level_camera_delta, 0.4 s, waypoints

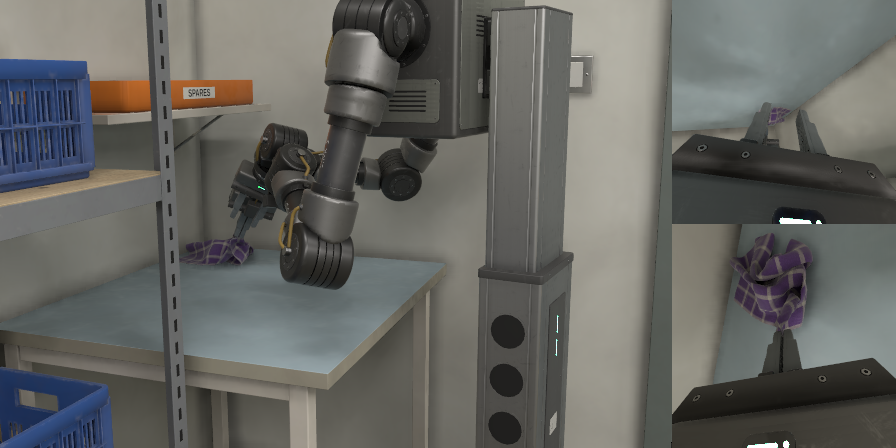R -240 363 1884, -40 84 38, 92 35 20, 2. L -192 275 1599, -44 75 49, -89 -44 -12, 36. Base. Camera 1236, 0 18 98, 100 1 0

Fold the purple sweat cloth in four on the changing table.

R515472485476518518499 L500500500 B500500500
